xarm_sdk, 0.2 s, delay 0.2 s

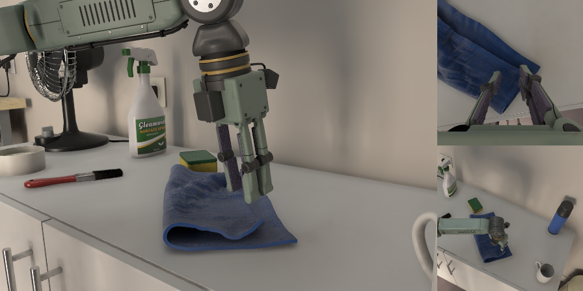R 267 -687 72, 6 -17 -98, -89 -45 3, 36. Camera -233 -536 236, 95 -22 -21, -23 -97 -2
arm.set_servo_cartesian([267.0, -687.2, 72.4, 178.4, -10.2, -62.9])
arm.set_gripper_position(255)

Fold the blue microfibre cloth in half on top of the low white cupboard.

arm.set_servo_cartesian([236.5, -684.2, 76.2, 182.2, -3.1, -50.9])
